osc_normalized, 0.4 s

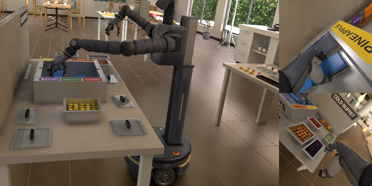R 371 -369 219, 0 0 -100, 96 26 0, 66, tips 15 6 124, 24 87 125, 6 88 125, -10 40 66, -22 39 60. L 775 199 44, -1 0 -100, -100 -4 1, 50, tips 15 -13 124, 24 -78 125, 6 -78 125, -11 -43 56, -22 -42 51. Base. Camera 701 1918 576, -24 -91 -34, -97 22 9

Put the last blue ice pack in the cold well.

[0.000, 0.000, 0.000, 0.000, 0.000, 0.000, -0.37, 0.000, 0.000, 0.000, 0.000, 0.000, 0.000, 0.000, 0.000, 0.000, 0.000, 0.000, 0.000, 0.000, 0.000, 0.000, 0.012, 0.012, -0.042, 0.020, 0.002, 0.000, 0.27, 0.000, 0.000, 0.000, 0.000, 0.000, 0.000, 0.000, 0.000, 0.000, 0.000, 0.000, 0.000, 0.000, 0.000, 0.000, 0.000, 0.000, 0.000]
